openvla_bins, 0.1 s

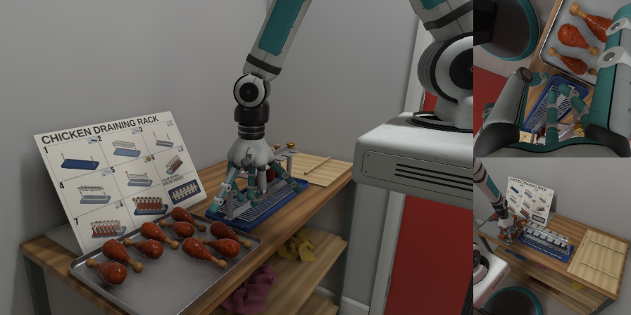R 30 95 794, -1 95 31, -48 -28 83, 24, tips 0 -20 146, 111 -36 131, 12 17 147, -12 16 147, -113 -36 129. Base. Camera 1234, 2 -95 -30

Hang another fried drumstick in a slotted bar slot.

120 136 116 128 157 137 40 128 128 128 128 128 128 128 128 128 128 128 128 128 128 128 128 128 128
